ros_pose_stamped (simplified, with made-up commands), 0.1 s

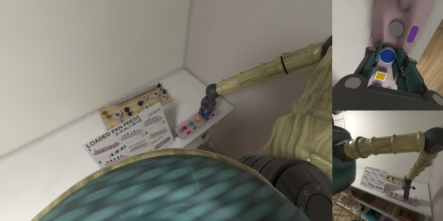R 547 -473 40, 1 0 -100, -96 -29 -1, 33. Base. Head -20 54. Camera 119 -26 852, 55 -20 -81, -34 -94 0
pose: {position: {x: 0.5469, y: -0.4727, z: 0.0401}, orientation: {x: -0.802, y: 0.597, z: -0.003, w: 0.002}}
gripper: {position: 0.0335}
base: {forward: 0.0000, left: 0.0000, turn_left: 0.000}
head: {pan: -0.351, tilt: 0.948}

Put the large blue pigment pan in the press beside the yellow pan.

pose: {position: {x: 0.5470, y: -0.4734, z: 0.0406}, orientation: {x: -0.802, y: 0.597, z: -0.003, w: 0.002}}
gripper: {position: 0.0436}
head: {pan: -0.353, tilt: 0.947}
